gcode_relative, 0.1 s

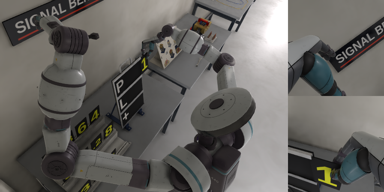R 808 -339 485, -25 41 -88, 96 24 -16, 0, tips 22 46 154, 29 66 155, 6 65 155. L 718 338 962, 49 0 -87, -87 0 -49, 119, tips 21 14 152, 30 -130 154, 6 -130 154. Camera -5 595 1511, 40 -50 -77, -68 -73 11

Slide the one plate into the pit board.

T1 G91 G1 X-0.3 Y1.2 Z-0.1 A0.0 B0.0 C0.0 S0.2
